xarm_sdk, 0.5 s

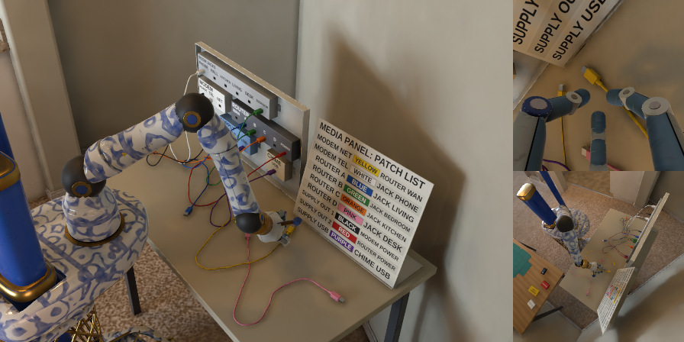R 477 -322 833, 69 9 -72, -71 -10 -70, 22, tips 0 -20 146, 16 9 146, -17 10 146. Base. Camera -570 -1078 2030, 62 50 -60, 63 -78 0
arm.set_servo_cartesian([476.7, -322.5, 832.5, -135.7, -0.1, -82.3])
arm.set_gripper_position(134)
arm.move_thumb(0.0, -19.6, 146.4)
arm.move_index(16.3, 9.3, 146.3)
arm.move_middle(-16.8, 9.6, 146.4)
base.move(0.0, 0.0, 0.0)

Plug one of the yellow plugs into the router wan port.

arm.set_servo_cartesian([512.0, -318.5, 809.8, -135.7, 0.1, -80.9])
arm.set_gripper_position(131)
arm.move_thumb(0.0, -19.1, 146.0)
arm.move_index(16.1, 9.3, 146.4)
arm.move_middle(-16.7, 9.4, 146.4)
base.move(0.2, 0.0, 0.0)
